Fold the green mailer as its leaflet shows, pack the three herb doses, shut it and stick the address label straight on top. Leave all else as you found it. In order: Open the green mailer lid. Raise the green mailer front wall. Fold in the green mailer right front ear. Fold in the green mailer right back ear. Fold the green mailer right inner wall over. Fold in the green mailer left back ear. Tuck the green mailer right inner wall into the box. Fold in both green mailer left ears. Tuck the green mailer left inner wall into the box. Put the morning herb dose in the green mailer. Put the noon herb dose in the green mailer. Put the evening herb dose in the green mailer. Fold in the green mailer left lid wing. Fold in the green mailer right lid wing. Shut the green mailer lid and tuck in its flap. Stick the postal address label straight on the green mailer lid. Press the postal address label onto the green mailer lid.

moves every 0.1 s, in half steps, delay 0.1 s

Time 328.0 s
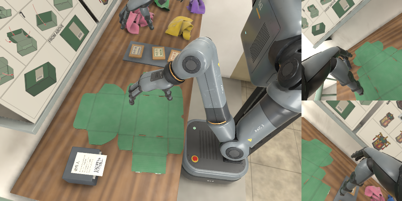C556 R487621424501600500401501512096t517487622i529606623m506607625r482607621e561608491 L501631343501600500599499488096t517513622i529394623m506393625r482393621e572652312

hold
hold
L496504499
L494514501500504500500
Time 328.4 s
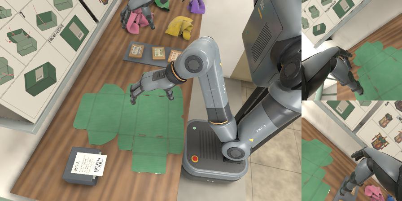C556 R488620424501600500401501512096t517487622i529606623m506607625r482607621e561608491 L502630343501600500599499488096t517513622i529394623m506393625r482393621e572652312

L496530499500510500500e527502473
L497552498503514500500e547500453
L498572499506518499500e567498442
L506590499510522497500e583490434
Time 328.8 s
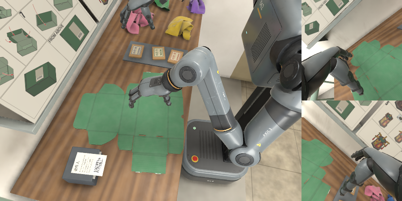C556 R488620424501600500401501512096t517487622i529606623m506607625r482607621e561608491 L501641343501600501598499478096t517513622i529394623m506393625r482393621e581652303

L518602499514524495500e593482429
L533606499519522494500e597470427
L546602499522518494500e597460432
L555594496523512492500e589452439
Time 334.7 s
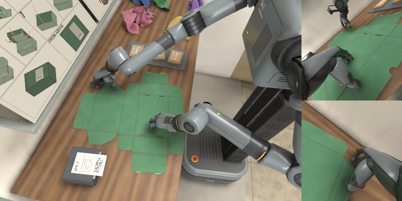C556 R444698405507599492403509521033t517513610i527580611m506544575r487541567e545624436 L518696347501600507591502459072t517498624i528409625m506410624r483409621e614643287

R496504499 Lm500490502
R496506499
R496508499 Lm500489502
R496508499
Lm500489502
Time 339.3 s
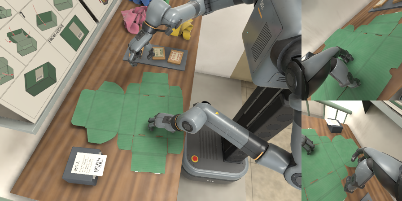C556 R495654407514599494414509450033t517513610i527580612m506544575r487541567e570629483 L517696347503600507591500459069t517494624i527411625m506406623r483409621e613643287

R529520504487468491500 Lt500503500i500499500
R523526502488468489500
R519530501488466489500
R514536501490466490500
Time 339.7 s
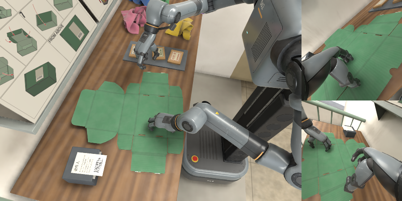C556 R501658407523597490431509429033t517513610i527580612m506544575r487541567e573629486 L517696347503600507591500459069t517494624i528410625m506406623r483409621e613643287

R511546498493468490500 Lt500503500
R506554495493468490500
R506558492493466490500
R507562490496468492500
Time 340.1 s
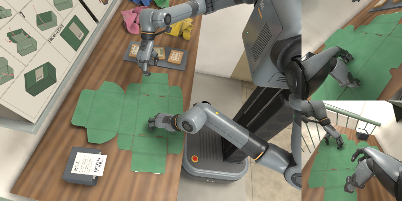C556 R504670407533594491452508413033t517513610i527580612m506544575r487541567e571630483 L517696347503600507591500459069t517494624i528410625m506406623r483409621e613643287

R510566490499476494500
R511564488500488497500
R506542492500496500500
hold
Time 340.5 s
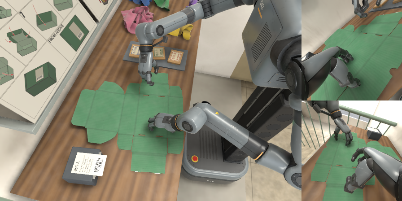C556 R507681405536593494463508407033t517513610i527580612m506544575r487541567e570632480 L517696347503600507591500459069t517494624i528410625m506406623r483409621e613643287

R498502499
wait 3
R498500499
hold
R497500498
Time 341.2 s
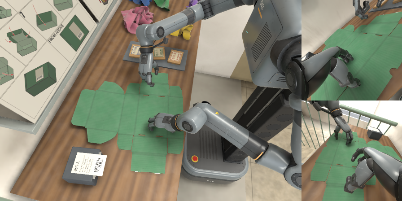C556 R507682405536593494463508407033t517513610i527580612m506544575r487541567e571633480 L517696347503600507591500459069t517494624i528410625m506406623r483409621e613643287

hold
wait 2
R474486506503514502500
R449472512505528506500
R439466512507534508500
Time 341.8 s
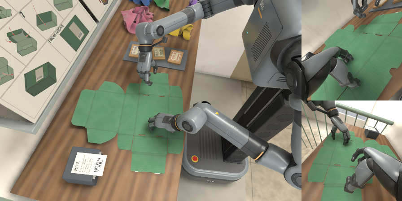C556 R502678406533594493453509412033t517513610i527580612m506544575r487541567e570632480 L517696347503600507591500459069t517494624i528410625m506406623r483409621e613643287

R439468512507534508500
R442468512507534508500
R441468514507534508500
R441468514507534508500
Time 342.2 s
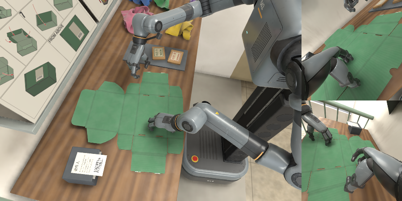C556 R488671409525596490431511428033t517513610i527580612m506544575r487541567e567629480 L517696347503600507591500459069t517494624i528410625m506406623r483409621e613643287

R440474511507534508500
R441482506507534508500
R444496502507534508500
R444512496506534505500
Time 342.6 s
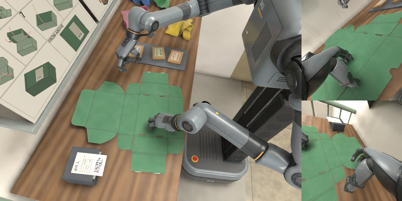C556 R477667411518598489416510446033t517513610i527580612m506544575r487541567e564628478 L517696347503600507591500459069t517494624i528410625m506406623r483409621e613643287

R444526492506534502500
R444536489506536502500
R446542486506536502500
R447548484506534502500
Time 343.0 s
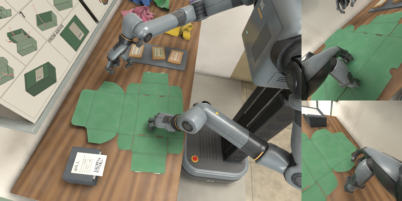C556 R465672410514598489405510471033t517513610i527580612m506544575r487541567e559630470 L517696347503600507591500459069t517494624i528410625m506406623r483409621e613643287

R447548484506534502500
R447548484506536502500
R446548483506536502500
R447550484506536502500
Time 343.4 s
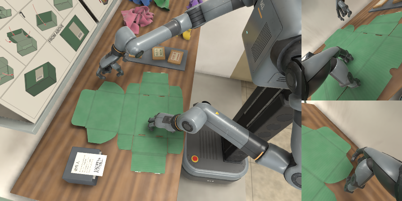C556 R453682407510599490401510498033t517513610i527580612m506544575r487541567e553630457 L517696347503600507591500459069t517494624i528410625m506406623r483409621e613643287

R451548486506534502500
R465548490504522501500
R480548493502512501500
R491546496
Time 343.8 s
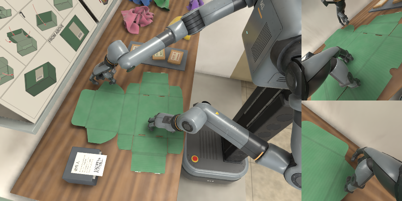C556 R444692405508599491402510519033t517513610i527580612m506544575r487541567e547626441 L517696347503600507591500459069t517494624i528410625m506406623r483409621e613643287

R497542498
R498528499
hold
hold
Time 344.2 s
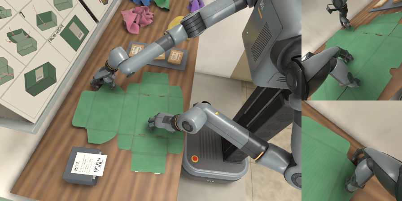C556 R444699405507599491403509520033t517513610i527580612m506544575r487541567e546625434 L517696347503600507591500459069t517494624i528410625m506406623r483409621e613643287

Rt500500501
hold
hold
R498504499t499499500
R498506499
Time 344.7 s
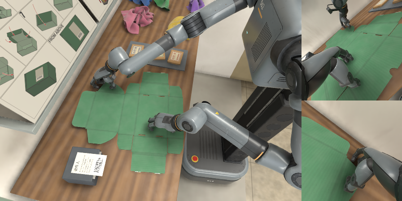C556 R444699405507599491403509520032t517513610i527580612m506544575r487541567e546625434 L517696347503600507591500459069t517494624i528410625m506406623r483409621e613643287

hold
hold
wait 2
R497504498t500499500
hold
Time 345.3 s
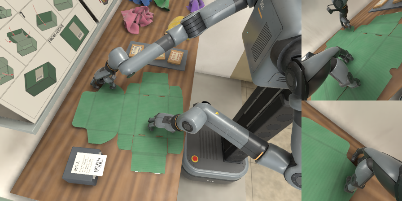C556 R444699405507599491403509520033t517513610i527580612m506544575r487541567e546625434 L517696347503600507591500459069t517494624i528410625m506406623r483409621e613643287

R498504499
R498506499
hold
R501504498
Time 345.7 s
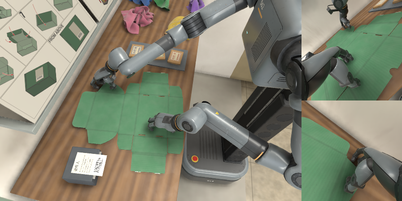C556 R444699405507599491403509520033t517512610i527580612m506544575r487541567e546625433 L517696347503600507591500459069t517494624i528410625m506406623r483409621e613643287

R504504498t501500501
R507504498
R509504494
R509506494
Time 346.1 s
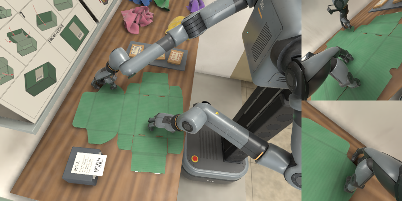C556 R445699404507599491403509521033t517513610i527580612m506544575r487541567e547627435 L517696347503600507591500459069t517494624i528410625m506406623r483409621e613643287

R508506496
R508506496501502498500
Ri500496500
Rt499500499i499494499
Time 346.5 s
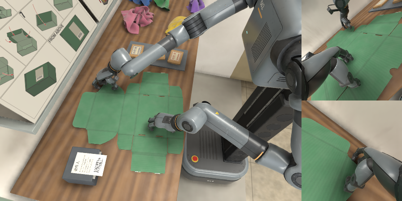C556 R447699404507599491403509521035t518512611i527584612m506544575r487541567e548629437 L517696347503600507591500459069t517494624i528410625m506406623r483409621e613643287

hold
Ri499493499
R504506495i499492499
R506504495498498499500
R508496496i499491499
R506480495
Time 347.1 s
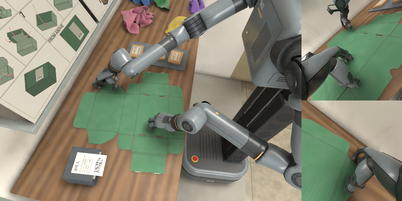C556 R448699404507599491403509521034t517512610i527583611m506544575r487541567e549630439 L517696347503600507591500459070t516496624i528410625m506408623r483409621e613643287

R505468494i499491499
R506464492
R508464493i499491499
R510464493i499491499
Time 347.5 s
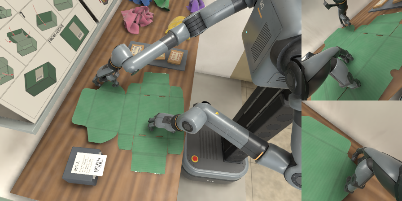C556 R448692404507599491403509522034t517512610i527581612m506544575r487541567e550630443 L517696347503600506591500459071t516496624i528410625m506408623r483409621e613643287

R510464493i499491499
R513466492
R515466493
R516466492
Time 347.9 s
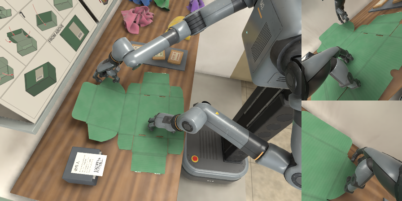C556 R451683404507599491403509522032t517512610i527578612m506544575r487541567e551631447 L517696347503600506591500459071t516496624i528410625m506408623r483409621e613643287

R518468493i499494499
R519468491i499495499
R523462492i499496499e505502521
R530454492i500497499
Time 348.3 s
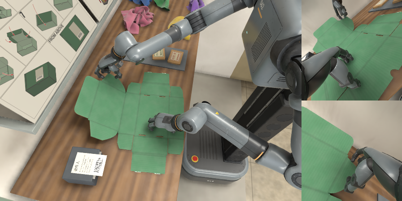C556 R454677404507599491403509522032t517512610i527577612m506544575r487541567e552632450 L517696347503600506591500459071t516496624i528410625m506408623r483409621e613643287

R537450493501496498500i500498499
R542450493501494498500
R547454497504488498500i500499499
R550456502507478498500i500499499
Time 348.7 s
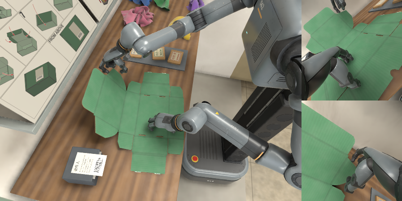C556 R462666403507599491402509520032t517512610i527577611m506544575r487541567e555633455 L517696347503600507591500459070t516496624i528410625m506408623r483409621e613644287

R552460506508470499500i500500499
R552466506508464499500
R552474506507464498500i500499500
R549478504504464498500i500499500e521496543
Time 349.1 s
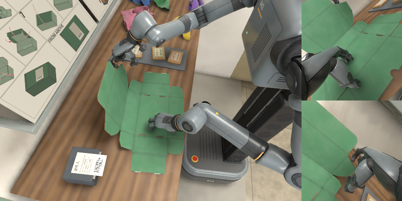C556 R476656405508600500400508496033t517512610i527579611m506544575r487541567e561634465 L517696347503600507591500459070t516496624i528410625m506408623r483409621e613644287

R550484502498464499500
R549490504492464497500
R549496504489466495500
R545500503488468493500
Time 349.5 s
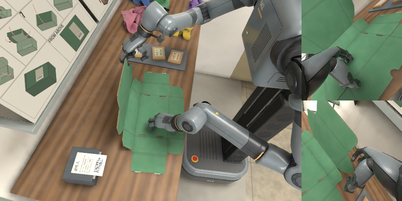C556 R487653406509600499405508468033t517512610i527580611m506544575r487541567e568635474 L517696347503600507591500459070t516496624i528410625m506408623r483409621e613643287

R542506503489468492500i500499500
R538510503489466492500
R532516504487466491500i500499501
R526524502488468489500
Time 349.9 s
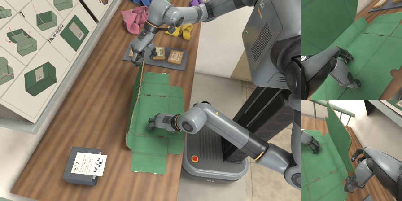C556 R497654407515599493417508445033t517512610i527580611m506544575r487541567e574636479 L517696347503600507591500459070t516496624i528410625m506408623r483409621e613643287

R522530501490468490500
R516534502490466490500
R512542501491466489500
R510552497493466490500
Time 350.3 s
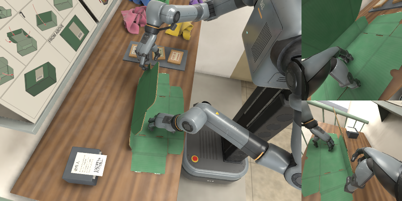C556 R502659407523597490432508427033t517512610i527579612m506544575r487541567e576636481 L517696347503600507591500459070t516496624i528410625m506408623r483409621e613643287

R508558493495466489500
R506562492495466489500i500501500
R507566490496472492500
R511570488500484497500
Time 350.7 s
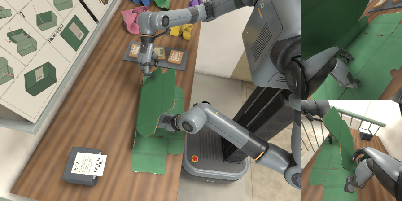C556 R505671406533594492455509411032t517512610i527579612m506544575r487541567e573636478 L517696347503600507591500459070t516496624i528410625m506408623r483409621e613643287

R509556491500492500500
R505530494i500502501
R500512497i500504501
R498508499503500500500
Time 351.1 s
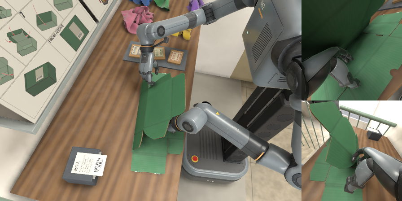C556 R507681405535594493463507407031t517512610i527577610m506544575r487541567e573638476 L517696347503600507591500459070t516495624i528410625m506407623r483409621e613643287

Ri500505502
R485492511500508500500i500505502
R460468535499522502500i500506502
R455454561499532504500i500504501
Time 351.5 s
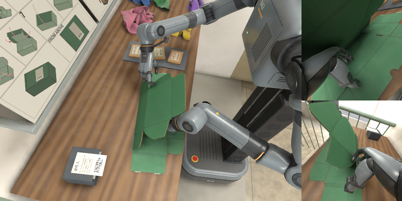C556 R506680406535594492461507408033t517512610i527580612m506544575r487541567e574637476 L517696347503600507591500459070t516495624i528410625m506407623r483409621e613643287

R473460584501530506500
R506478586503530510500i500499500
R538496567505530514500i500498500
R554508522505530514500i500497499
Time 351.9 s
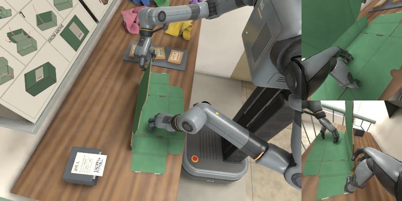C556 R502672424525596485438504422035t517512610i527583612m506544575r487541567e588635488 L517696347503600507591500459071t516496624i528410625m506408623r483409621e613643287

R555514466503532517500e591528497
R549518429501532518500e581542470 L506514495
R547518415501532518500i500499500e575548451 L505488494
R548518414501530518500e576550437 L497474498500506493500t501490500i499508500m500506501r500505500
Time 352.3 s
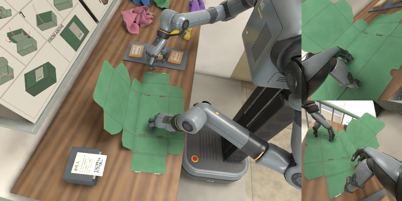C556 R514675416508598483420496440033t517512610i527581612m506544575r487541567e606643483 L518696347504600506591499459072t517496624i528410625m506406624r483409621e613643286

R551516413501530518500 L486470502500522497500t501479499i499514500m500509500
R551516416500532520500 L480478503498532499500t502470496i499518498m500510499
R550518415500532520500 L475482504500534500500t500505500i500497500m500501500
R550522415501532518500 L473486503500534500500t499516501i501490500
